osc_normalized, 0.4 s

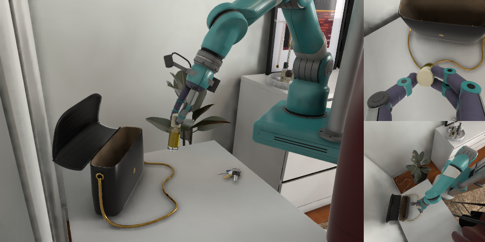R 248 536 206, 22 44 -87, 63 -75 -22, 13, tips 0 -13 121, 10 15 123, -10 14 123. Camera -84 1029 449, 51 -77 -39, -83 -56 3

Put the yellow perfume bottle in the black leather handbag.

[0.484, 0.174, 0.105, 0.033, 0.018, -0.125, 1.00, 0.000, 0.000, 0.000, 0.000, 0.000, 0.000, 0.000, 0.000, 0.000]
